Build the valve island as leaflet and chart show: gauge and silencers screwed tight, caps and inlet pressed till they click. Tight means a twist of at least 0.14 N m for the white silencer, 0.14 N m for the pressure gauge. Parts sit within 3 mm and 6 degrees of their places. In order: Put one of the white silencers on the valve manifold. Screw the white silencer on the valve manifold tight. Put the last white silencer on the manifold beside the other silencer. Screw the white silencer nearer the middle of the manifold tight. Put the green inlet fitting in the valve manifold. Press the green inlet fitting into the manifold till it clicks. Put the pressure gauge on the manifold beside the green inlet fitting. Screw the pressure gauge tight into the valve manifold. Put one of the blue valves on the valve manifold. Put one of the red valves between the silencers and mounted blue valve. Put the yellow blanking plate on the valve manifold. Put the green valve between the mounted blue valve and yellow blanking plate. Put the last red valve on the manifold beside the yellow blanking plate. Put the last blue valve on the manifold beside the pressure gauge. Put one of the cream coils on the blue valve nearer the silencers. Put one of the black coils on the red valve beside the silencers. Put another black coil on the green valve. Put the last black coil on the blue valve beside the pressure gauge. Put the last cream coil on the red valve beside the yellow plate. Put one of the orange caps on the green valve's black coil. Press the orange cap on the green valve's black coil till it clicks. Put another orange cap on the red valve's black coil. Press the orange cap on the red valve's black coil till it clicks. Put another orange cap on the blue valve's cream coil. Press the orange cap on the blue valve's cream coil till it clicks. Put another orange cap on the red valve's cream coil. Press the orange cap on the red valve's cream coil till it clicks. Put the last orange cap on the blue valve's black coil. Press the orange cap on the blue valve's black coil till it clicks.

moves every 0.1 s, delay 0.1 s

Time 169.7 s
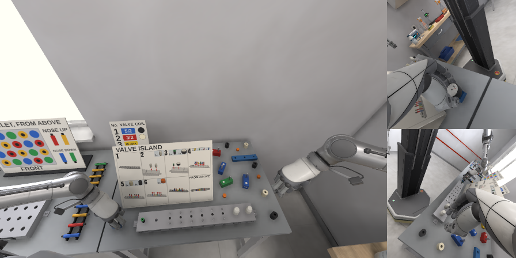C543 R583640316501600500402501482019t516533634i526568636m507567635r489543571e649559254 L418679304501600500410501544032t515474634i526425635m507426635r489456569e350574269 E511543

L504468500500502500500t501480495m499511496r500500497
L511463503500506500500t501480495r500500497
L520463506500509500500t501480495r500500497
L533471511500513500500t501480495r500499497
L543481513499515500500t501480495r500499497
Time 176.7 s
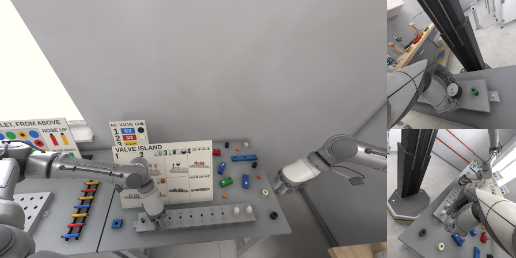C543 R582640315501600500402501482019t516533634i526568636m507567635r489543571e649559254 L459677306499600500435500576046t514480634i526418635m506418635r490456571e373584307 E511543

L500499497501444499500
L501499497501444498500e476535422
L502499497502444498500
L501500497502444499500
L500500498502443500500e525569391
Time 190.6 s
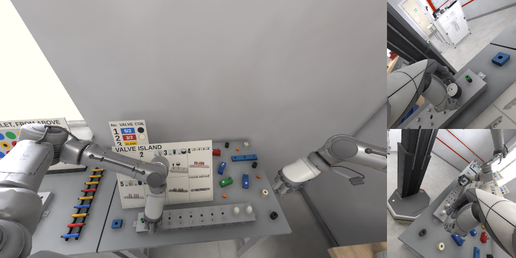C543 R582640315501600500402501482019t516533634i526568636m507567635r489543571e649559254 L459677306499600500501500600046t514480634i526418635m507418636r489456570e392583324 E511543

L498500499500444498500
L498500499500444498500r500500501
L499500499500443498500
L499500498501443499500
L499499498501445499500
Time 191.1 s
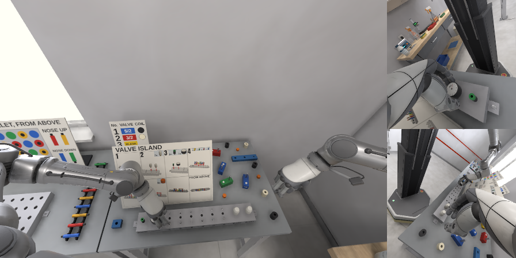C543 R583640315501600500402501482019t516533634i526568636m507567635r489543571e649559254 L459677307499600499417500555046t514480634i526418635m507418636r489456571e370581305 E511543

L501499497502447498500
L501499497502447498500e483550410
L501499497502446499500
L500500498502445500500
L500500499503444500500
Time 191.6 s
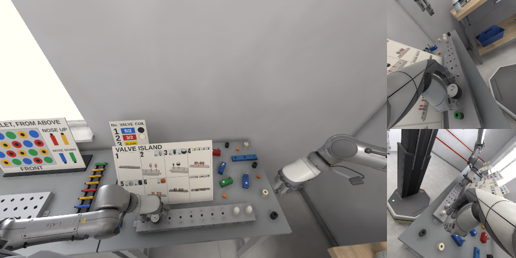C543 R583640316501600500402501482019t516533634i526568636m507567635r489543571e649559254 L460677307500600498406500465046t514480634i526418635m507418636r489456572e359599268 E511543

L499500499503443500500
L499500499502442501500
L499500498501447502500
L500499498501454502500
L500499499502470502500
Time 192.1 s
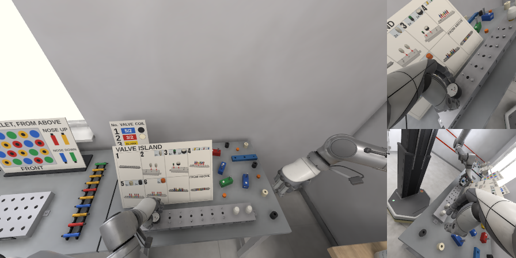C543 R583640316501600500402501482019t516533634i526568636m507567635r489543571e649559255 L459677307502600499475500403046t514480634i526418635m507418636r489456572e387630222 E511543

L500500499501486502500
L499500499
hold
hold
hold
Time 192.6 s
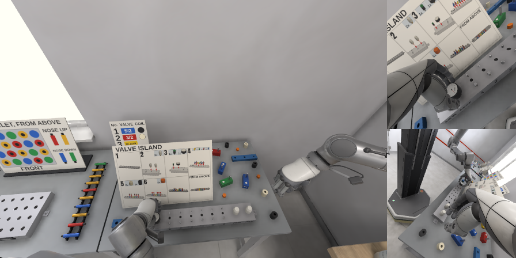C543 R582640316501600500402501482019t516533634i526568636m507567635r489543571e649559255 L459677307500600500494500400046t514480634i526418635m507418636r489456572e402636213 E511543

Lt500498500i500503500m500503500
L499499500t501495500i500505500m500506500
L499499500500501500500
Lt501496500i500505500m500506500
L499499500501501500500t500501500i500505500m500506500
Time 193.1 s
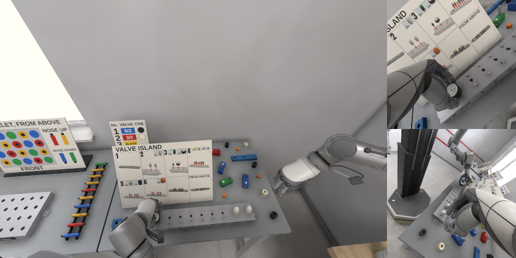C543 R582640316501600500402501482019t516533634i526568636m507567635r489543571e649559255 L459677307500600500493500400037t514477634i526423635m507423636r489456572e402636213 E511543

L499499500501502500500i500505500m500506500
L499500499500504500500i500502500m500500499
L499500499500508500500t501490499i499503499m500504498r500500499
L499500499500519499500t501483497i498507498m499508497r500500497e463487520
L499499499500532499500t502477494i498510497m499511496
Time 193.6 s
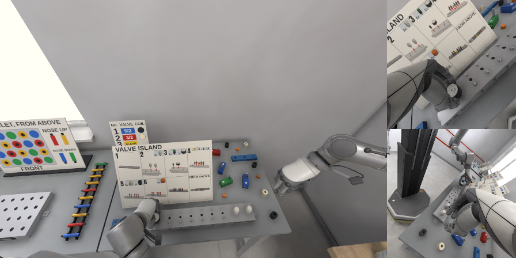C543 R582640316501600500402501482019t516533634i526568636m507567635r489543571e649559255 L459677307500600501484501401034t514476634i526426635m507426635r489456571e399635215 E511543

L499499499500544500500t502478494i499510497r500500497
L500499500500552500500t501478495i499511497m500512496r500500497
L500499500499556499500t501479495r500500497
L500499499499556499500t501478495r500500497
L499499499499555499500t501478495m500510497r500500497
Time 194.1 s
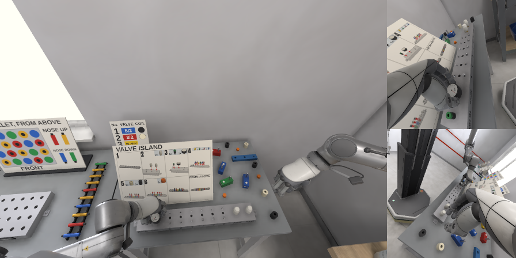C543 R583640316501600500402501482019t516533634i526568636m507567635r489543571e649559255 L460677307499600501422500438032t514476634i526428635m506428635r489456567e367615245 E511543

L498499500499553500500t501477494r500499497e488436599
L498499500498552500500t501477494i499509498r500499497e505445591
L498499500498553500500t501478494r500499497e519456584
L498499501498554500500t501478494m500511496r500499498
L498499501499556500500t500479494i498511497
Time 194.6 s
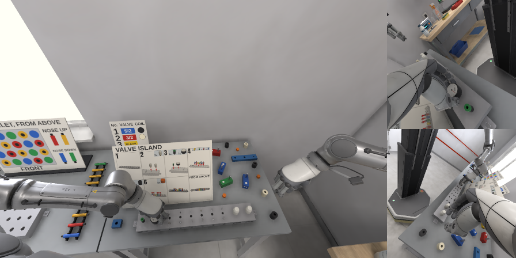C543 R582640316501600500402501482019t516533634i526568636m507567635r489543571e649559255 L459677306500600501407500536032t514475634i526427635m506427636r489455561e362587291 E511543

L499499500499556500500t500479495r500498499
L499499500499557501500t500480495
L499499500499557502500t500480495
L500499500499557502500t500480495
L500499500500557501500t500480494
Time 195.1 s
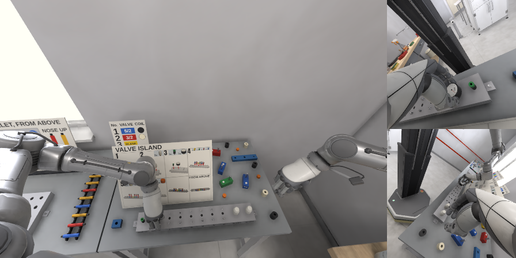C543 R582640315501600500402501482019t516533634i526568636m507567635r489543571e649559254 L459677306501600500479500598032t514474634i526426635m506426636r489453560e381582316 E511543

L500499500500557501500t500479494
L500500500501556501500t499479494
L500500500501556502500t499479495
L500499500501557501500t499479495e547497523
L500499500501556501500t499479495
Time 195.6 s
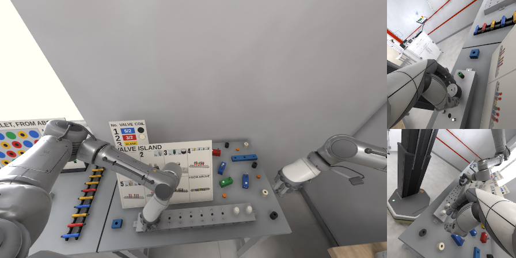C543 R582640315501600500402501482019t516533634i526568636m507567635r489543571e649559254 L459677306500600500570500572032t514475634i526427635m506427635r489453560e402585329 E511543

L500499501501551501500t499479494
L500499500501544501500t499479494
L500499500500529501500t499479495
Lt499479494
Lt498479495
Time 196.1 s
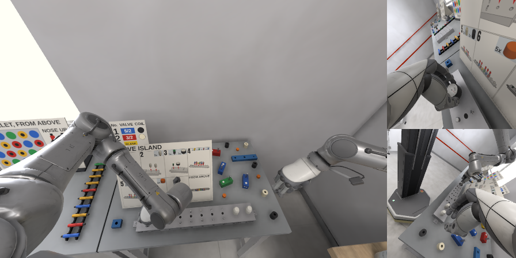C543 R582640315501600500402501482019t516533634i526568636m507567635r489543571e649559254 L459677306499600500600501508032t514475634i526427635m506427635r489453560e418584336 E511543

L500499500501500500500t498479495
Lt498479495
Lt498479495
Lt498482496i499509498m500510497
Lt499492499i500504500m500504499
L500500500500499499500t500501500i500499500m500499500
L500500500500498499500
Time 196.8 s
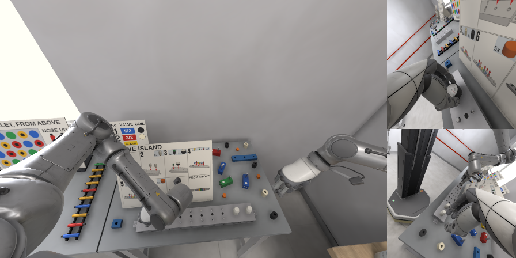C543 R582640315501600500402501482019t516533634i526568636m507567635r489543571e649559254 L459677306499600500600501507033t514475634i526426636m506426636r489453560e419584336 E511543

L500500500500496500500t500501500
L499500500500484500500t500501500i500499500m500500499
L499500499500470500500t500502500i500498500m500498500
L499500499500457500500t499505500i500493500m500493500r500501502
L499500499500449500500t499504500m500492500r500503506
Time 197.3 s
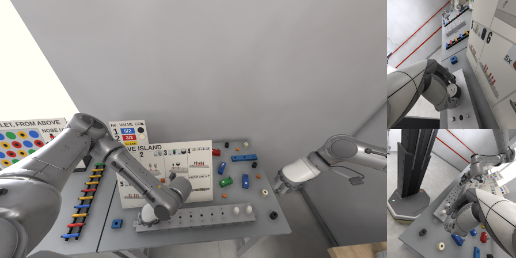C543 R582640315501600500402501482019t516533634i526568636m507567635r489543571e649559254 L459677306499600500593501536038t514478634i526424636m506423636r489453560e415584335 E511543

L499499499500445499500t500502500i500496500m501495500r500503507
L499499499500444499500m501499500r500502507
L499499499500444499500r500501505
L498500499500443499500m500501500r500500504e457495476
L498500499500443499500
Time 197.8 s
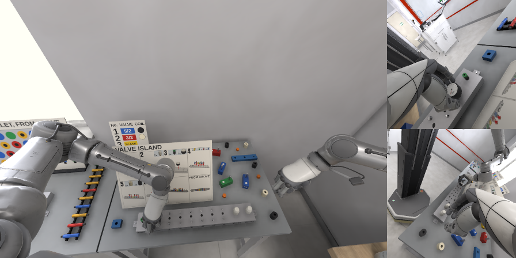C543 R582640315501600500402501482019t516533634i526568636m507567635r489543571e649559254 L459677306499600500524500597046t513481634i526418635m507418636r489457570e397584327 E511543

L499500500500443499500r500500501
L499499499500444498500
L499499499500444498500
L498500498501443499500
L499500498501443499500
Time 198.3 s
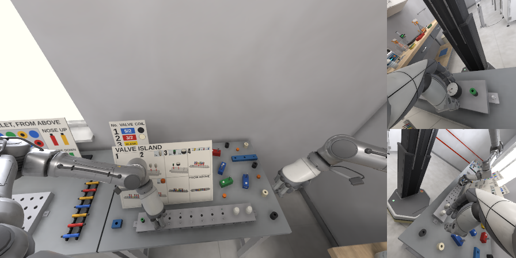C543 R582640315501600500402501482019t516533634i526568636m507567635r489543571e649559254 L459677307499600500439500579046t513481634i526418635m507418636r489456571e375581310 E511543

L499499498501445498500
L501499497501446498500
L501500497501446498500
L502499497502446498500e496560401
L500499498503445499500
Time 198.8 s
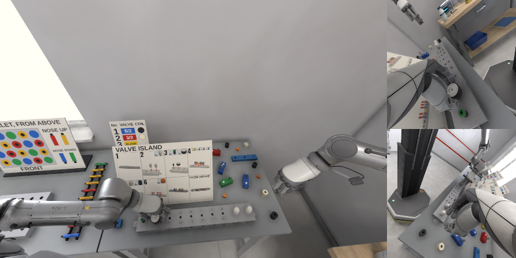C543 R583640315501600500402501482019t516533634i526568636m507567635r489543571e649559254 L459677307500600498401500484046t513481634i526418635m507418636r489457571e360592279 E511543

L499500498502444500500
L499500499502443501500
L499500499502443502500
L499500499502446502500
L499500498501453502500
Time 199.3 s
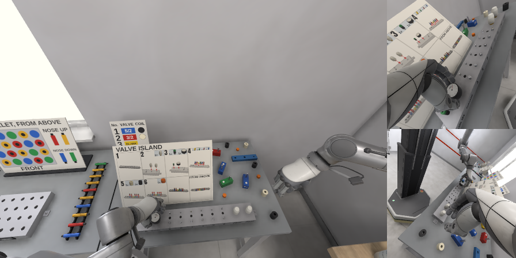C543 R583640316501600500402501482019t516533634i526568636m507567635r489543571e649559255 L459677307501600499458500409046t513481634i526418635m507418636r489457571e378625230 E511543

L500499498501468502500
L500499499501485501500
L499500500501495501500
hold
hold
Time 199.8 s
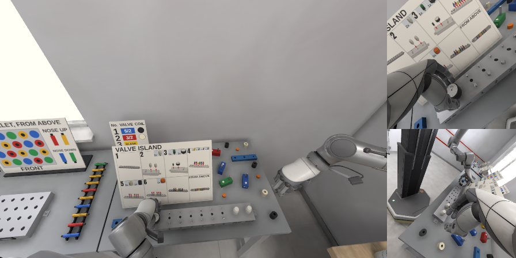C543 R582640316501600500402501482019t516533634i526568636m507567635r489543571e648559255 L459677307500600500495500400046t513481634i526418635m507418636r489457571e402636213 E511543

Lt500499500i500501500m500501500
Lt501496500i500504500m500504500
L500499499500501500500t501495500i500505500m500506500
L499499499t501495500i500505500m500506500
L499499499500501500500t501495500i500505500m500506500
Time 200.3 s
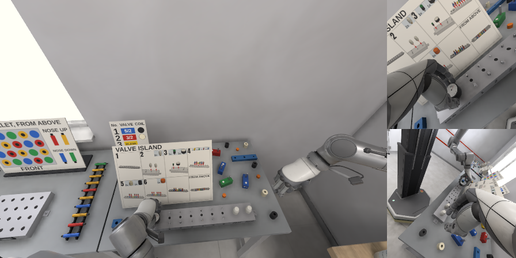C543 R582640316501600500402501482019t516533634i526568636m507567635r489543571e648559255 L459677307500600500494500400038t514477634i526422635m507422636r489457571e402636213 E511543

L499499499500501500500t500501500i500505500m500506500
L499499499501502500500t500501500i500506500m500501500
L499500499500504500500t501493498i499503499m500503498
L499500499500508500500t502482496i499506498m500507497r500500497
L499500499500519499500t503474494i498510497m500511496e462487520
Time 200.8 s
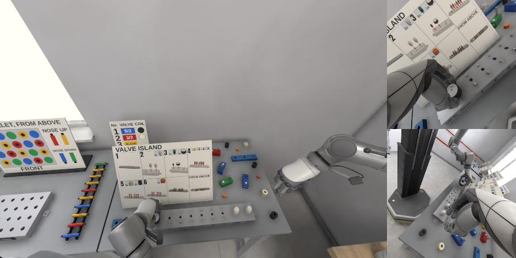C543 R582640316501600500402501482019t516533634i526568636m507567635r489543571e649559255 L459677307500600501489500401034t514476634i526426636m507426635r489457571e401635214 E511543

L499499499500532499500t502474493i499511497m500512496r500500497
L499499499500544500500t502475493i499512497r500500497
L500499500500552500500t502476493r500500497
L500499500499556499500t502476493i498512497r500500497
L500499499499556499500t502475493m499512496r500499497
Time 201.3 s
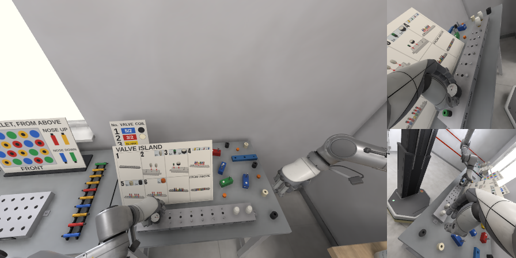C543 R583640316501600500402501482019t516533634i526568636m507567635r489543571e649559255 L460677307499600501429500430032t514475634i526427635m507426635r489456566e374621235 E511543

L500499499499555499500t502475493r500499497
L499499499499554499500t502475493r500499497e488436599
L498499500498553500500t502474493i499510497m500510496e505446591
L498499500499553500500t502475493r500499498
L499499500499554500500t502475493m500511496
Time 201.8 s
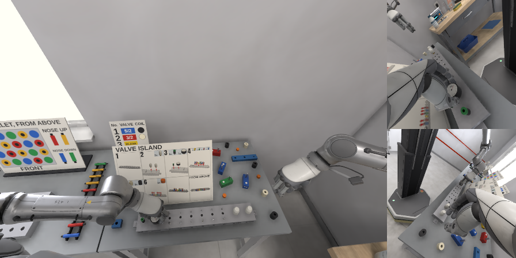C543 R583640316501600500402501482019t516533634i526568636m507567635r489543571e649559254 L459677306500600501402500518032t514475634i526427635m507426635r489455562e360591283 E511543

L499499500498555500500t502475493i498511497r500499499e536482565
L500499500498556501500t502476493i498512497r500499499
L500499499499557501500t502477494m499513496
L500499499499557501500t502476493
L500499499499557501500t502476493
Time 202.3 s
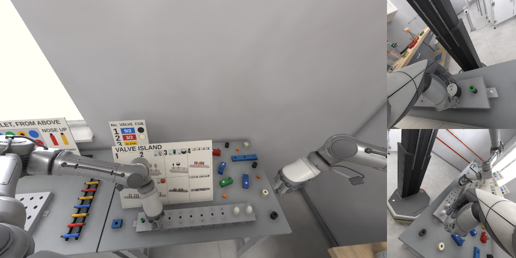C543 R582640315501600500402501482019t516533634i526568636m507567635r489543571e649559254 L459677306501600501460500592032t515474634i526426635m506426635r489454560e376582312 E511543

L500499499500557502500t502476493e549504536
L500499499500557502500t502476493
L500499499500556502500t501476493
L500499499500556501500t501476493
L500499499501557501500t501476493e547497523
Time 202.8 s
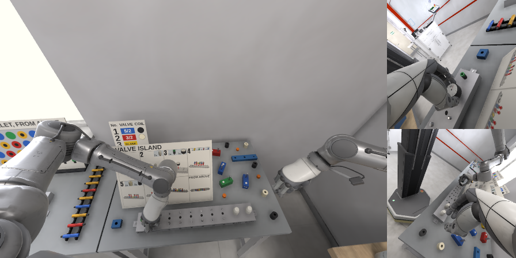C543 R582640315501600500402501482019t516533634i526568636m507567635r489543571e648559254 L459677306500600500554500584032t515474634i526426635m506426635r489454560e399584328 E511543

L500500499501556501500t501476493
L500499499500551501500t501476493m500512496
L500499499500544501500t501476493
L499499499501529500500t501476493
Lt501476493
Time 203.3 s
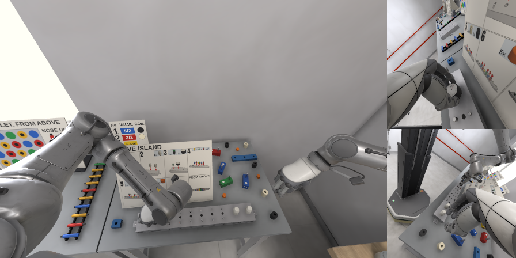C543 R582640315501600500402501482019t516533634i526568636m507567635r489543571e648558254 L459677306500600500599500512032t515474634i526426635m506426635r489454560e417583335 E511543

Lt501476493
Lt501476493
L500499499500500500500t501476493
Lt501476493
Lt500485497i499507499m500507498
Lt500498500i500501500m500501500
L499500499500499500500t500501500i500499500m500499500
L499500499500497500500
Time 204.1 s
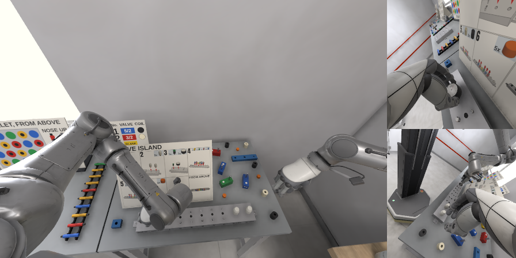C543 R582640315501600500402501482019t516533634i526568636m507567635r489543571e649559254 L459677306500600500600500508034t514475634i526425636m506425636r489454560e419583336 E511543

L499500499500491500500t500501500i500499500
L499500499500478500500m500499500
L499500500500465500500t499504500i500496500m500496500
L499500500500454500500t499505499i499494499m500493499r500502504
L499499499500447499500t499503500i499495500r500503507
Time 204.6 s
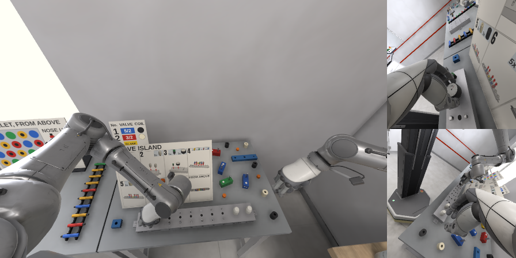C543 R582640315501600500402501482019t516533634i526568636m507567635r489543571e649559254 L459677306499600500593501536038t514477634i526423636m506423636r489454560e414584335 E511543

L498499499500444499500t500501500m500497500r500503507
L498499500500444499500m501500500r500501506
L498500500500444499500r500500505
L498500499500444499500e456495474
L498500499500444499500
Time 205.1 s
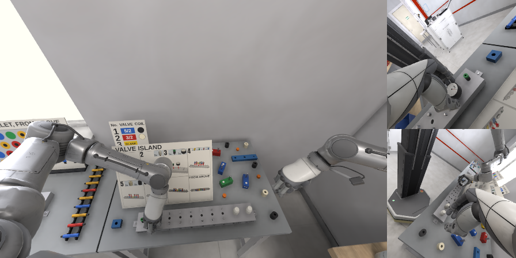C543 R582640315501600500402501482019t516533634i526568636m507567635r489543571e649558254 L459677306499600501514500599046t513480634i525418636m507418635r489457570e395583326 E511543

L499499499500444499500
L498500499500444498500
L498500499500444498500
L498500499501444498500
L499499498501446499500
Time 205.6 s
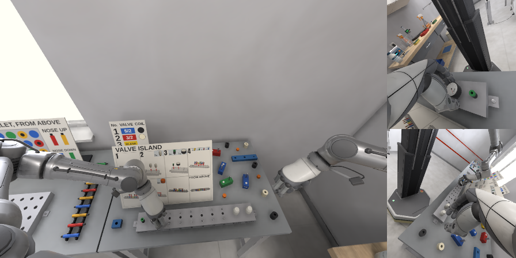C543 R582640315501600500402501482019t516533634i526568636m507567635r489543571e649559254 L459678306499600499425500566046t513480634i525418636m507418635r489457571e373581309 E511543

L500499497501453498500
L500499497501464498500
L500499498501480499500
hold
hold
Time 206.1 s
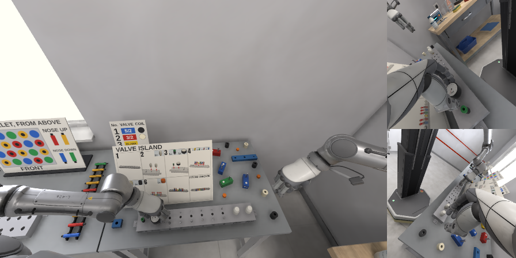C543 R583640316501600500402501482019t516533634i526568636m507567635r489543571e649559255 L459677307500600499400500510046t513480634i525418636m507418635r489457571e361587287 E511543

hold
hold
hold
hold
L500500498
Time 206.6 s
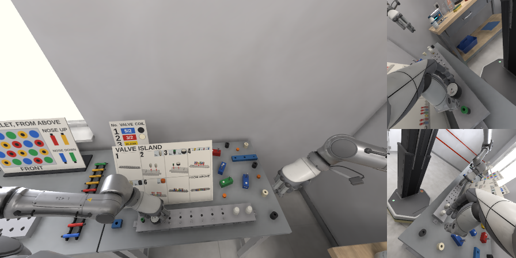C543 R583640316501600500402501482019t516533634i526568636m507567635r489543571e649559254 L459677306500600500400500510046t513480634i525418636m507418635r489457571e360588286 E511543

hold
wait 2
Lt500497500i500503500m500503500
Lt501495500i500506500m500505500
L500499499501501500500
Lt501496500i500506500m500505500
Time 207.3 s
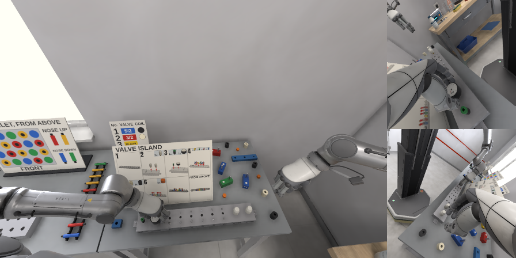C543 R583640316501600500402501482019t516533634i526568636m507567635r489543571e649559254 L459678306500600500400500510041t514478634i525421636m507421635r489457571e360588286 E511543

L500499499500501500500t501496500i500506500m500505500
L500499499500502500500t500501500i500501500m500505500
L499499499500504500500t500495499i500503499m500502499
L499499499500508500500t501485497i499507498m499505498r500500498
L499499499500518500500t502476494i499512497m499509496r500500497
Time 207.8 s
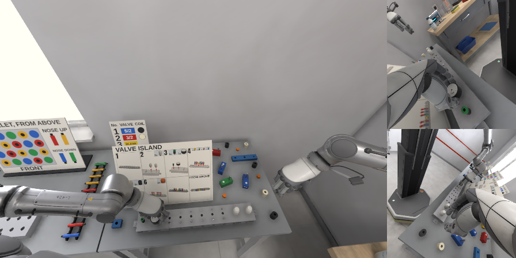C543 R583640316501600500402501482019t516533634i526568636m507567635r489543571e649559254 L459677306500600500401500514035t514476634i525425636m507425636r489457571e361587287 E511543

L500499499500530500500t502476493i499513496m499511496r500500497
L500499500499542500500t502476493i499514496m500512496r500500497
L500499499499549501500t502477493r500500497
L500499499499552501500t502477493r500500497
L500499499499553501500t502477493r500500497
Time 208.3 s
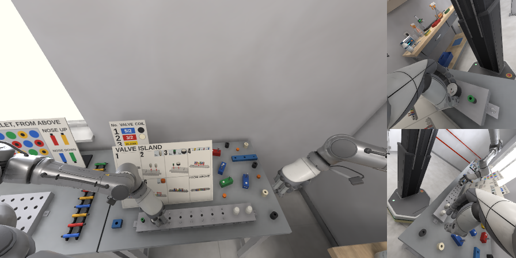C543 R583640316501600500402501482019t516533634i526568636m507567635r489543571e649559254 L459678306501600501424500565032t515473634i526425635m507425635r489457567e371579308 E511543

L500499498499554501500t502477493r500499497
L500499498500553501500t502477493r500499497
L500499499500553501500t502476493
L500499499500553501500t502476493r500499498
L500499499500553502500t502476493
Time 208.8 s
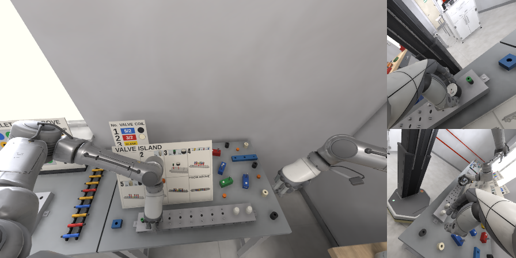C543 R582640315501600500402501482019t516533634i526568636m507567635r489543571e649559254 L459678306501600500506500600032t515474634i526426635m507426635r489456562e391580325 E511543

L500499499500553502500t502476493r500499499
L499499499500554501500t502476493r500498499
L499499499500553501500t502476493
L499499499501548501500t502476493e535499513
L500499499501539500500t502476493
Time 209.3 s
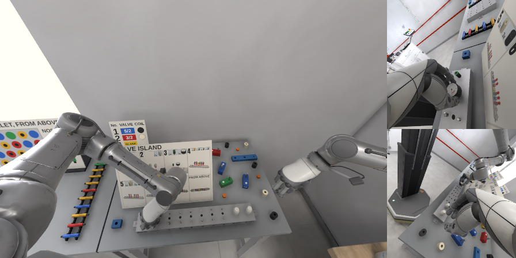C543 R582640315501600500402501482019t516533634i526568636m507567635r489543571e648559254 L459677306500600500583500555031t515474634i526426635m506426635r489453560e411582334 E511543

L499499499501524500500t501476493
Lt501476493i498515496
Lt501476493m501508497
Lt501476493
Lt501482496i498512498m501506498
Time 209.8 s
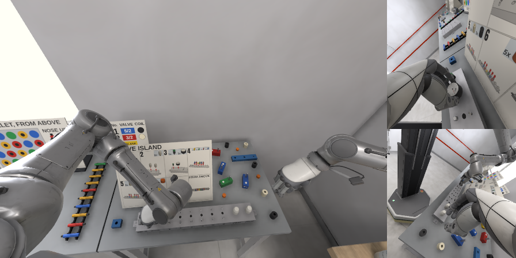C543 R582640316501600500402501482019t516533634i526568636m507567635r489543571e648559254 L459677306500600500597500522031t515474634i526425635m506428635r489453560e418582337 E511543

Lt500494499i500504499m500502499
L499500502t500501500i501500500m500499500
Li501499500
L499500501i500499500
L499496500t500500499i499499500m500500499
L499491500t500502500i500497500m500498500
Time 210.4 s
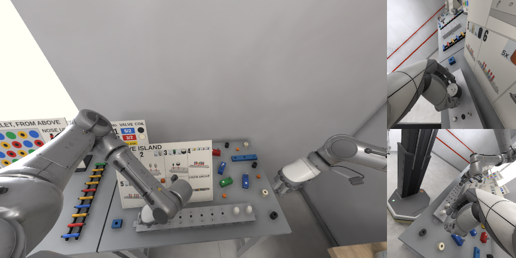C543 R582640315501600500402501482019t516533634i526568636m507567635r489543571e649559254 L459677306500600500598500521035t514476634i526424636m505426635r489453560e419582337 E511543

L497486501500498500500t499504500i500495500m500494500r500501503
L494483502500494500500t499504500i500496500m501493500r500503506
L486482505500486500500t500502500m501495500r500503507
L477481509500479500500r500502507
L467478514500473500500r500501505
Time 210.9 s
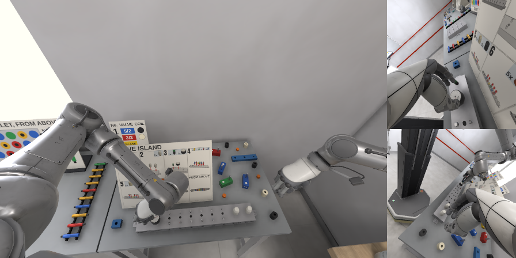C543 R582640315501600500402501482019t516533634i526568636m507567635r489543571e648559254 L455670308499600500594500534045t514480634i526419636m506419635r489456566e413576337 E511543

L461474517500470500500
L458471517500467500500r500500502
L457471515500465500500
L457471512500464500500
L458472508500464499500
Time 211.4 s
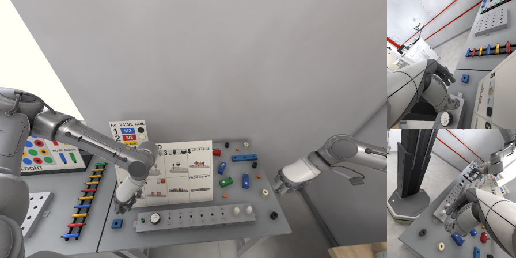C543 R582640315501600500402501482019t516533634i526568636m507567635r489543571e649559254 L436656316500600500561500579045t514480634i526419636m506419635r489457571e387558328 E511543

L458472503500464500500
L459473497499464500500
L460474490499464500500
L461475484500464500500
L462477477500463500500
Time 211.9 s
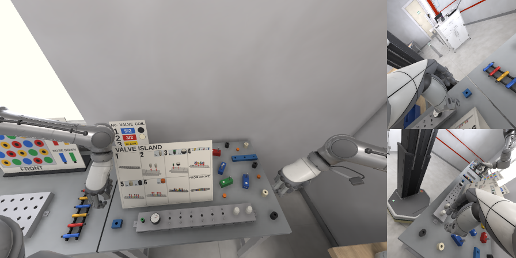C543 R583640315501600500402501482019t516533634i526568636m507567635r489543571e649559254 L415642316500600500500500600045t514480634i526419636m506419635r489456571e365541305 E511543

L463480472500463500500
L466486471499464500500
L470492474500466500500
L477503480500468500500
L483511486500470500500
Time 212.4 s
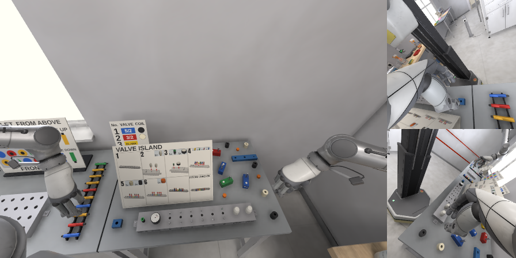C543 R583640316501600500402501482019t516533634i526568636m507567635r489543571e649559254 L398635304500600501440499580045t514480634i526419636m506419635r489456571e353526275 E511543

L491513492499474499500
L496510496500479499500
L499506498500487500500
hold
hold
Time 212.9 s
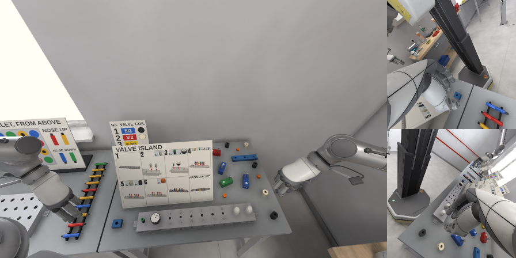C543 R583640316501600500402501482019t516533634i526568636m507567635r489543571e649559254 L394640301500600500415500553045t514480634i526419636m506419635r489456571e352524267 E511543

hold
L501499499
hold
L501499499
L501499500
hold
L501499499
